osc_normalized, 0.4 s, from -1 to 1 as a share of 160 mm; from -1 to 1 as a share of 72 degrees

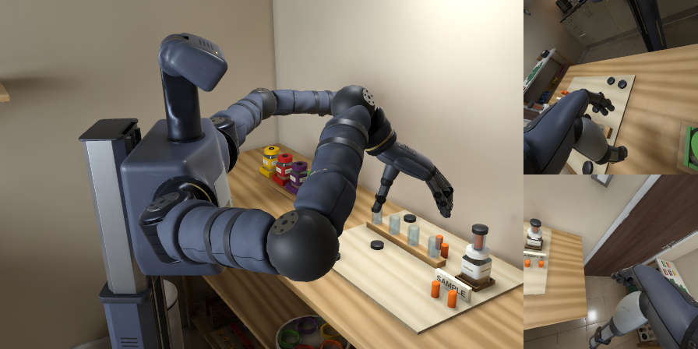R 486 -149 389, 0 0 -100, 100 0 0, 96, tips 15 -12 123, 21 106 124, 4 106 125, -13 107 122, -28 104 102. L 405 561 160, -1 0 -100, 18 98 0, 64, tips 15 -7 125, 24 -86 125, 6 -86 125, -10 -40 65, -21 -39 59. Base. Camera 323 -1098 857, -10 92 -39, 99 9 -5

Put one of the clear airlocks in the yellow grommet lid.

[0.000, 0.000, 0.000, 0.000, 0.000, 0.000, -1.00, 0.000, 0.000, 0.000, 0.000, 0.000, 0.000, 0.000, 0.000, 0.000, 0.000, 0.000, 0.000, 0.000, 0.000, 0.000, 0.403, -0.428, -0.045, 0.000, 0.000, 0.000, -0.34, 0.000, 0.000, 0.000, 0.000, 0.000, 0.000, 0.000, 0.000, 0.000, 0.000, 0.000, 0.007, 0.000, 0.000, 0.000, 0.000, 0.000, 0.000]
